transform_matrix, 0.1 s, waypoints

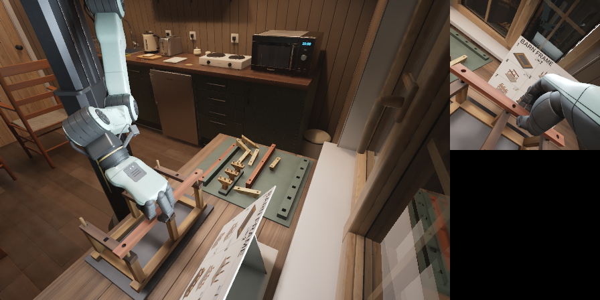R 349 -595 147, 1 1 -100, 88 -48 0, 16, tips 20 38 148, 31 73 150, 8 73 150, -13 46 71. Base. Camera 533 -960 594, -1 82 -57, 100 1 -2
matrix: 0.475 0.880 0.007 0.349 0.880 -0.475 0.010 -0.595 0.012 0.002 -1.000 0.147; gripper: 0.016; thumb: 0.020 0.038 0.148; index: 0.031 0.073 0.150; middle: 0.008 0.073 0.150; ring: -0.013 0.046 0.071
base: 0.000 0.000 0.000

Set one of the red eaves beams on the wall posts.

matrix: 0.475 0.880 0.007 0.348 0.880 -0.475 0.011 -0.595 0.014 0.001 -1.000 0.134; gripper: 0.001; thumb: 0.023 0.070 0.136; index: 0.028 0.057 0.144; middle: 0.007 0.057 0.143; ring: -0.014 0.046 0.070
